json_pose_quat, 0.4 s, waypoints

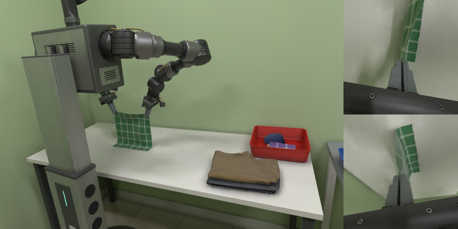R 379 -100 221, 8 45 -89, -100 0 -9, 2. L 378 157 220, 8 -32 -94, -100 0 -9, 2. Base. Camera -716 -918 636, 82 49 -30, 49 -87 -8
{"right": {"position": [0.379, -0.100, 0.221], "rotation": [0.196, -0.694, 0.680, 0.134], "gripper": 0.002}, "left": {"position": [0.378, 0.157, 0.220], "rotation": [0.084, 0.691, -0.703, 0.146], "gripper": 0.002}, "base": [0.000, 0.000, 0.000]}

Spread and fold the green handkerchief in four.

{"right": {"position": [0.416, -0.100, 0.183], "rotation": [0.216, -0.698, 0.675, 0.103], "gripper": 0.000}, "left": {"position": [0.415, 0.158, 0.182], "rotation": [0.046, 0.688, -0.706, 0.163], "gripper": 0.000}}
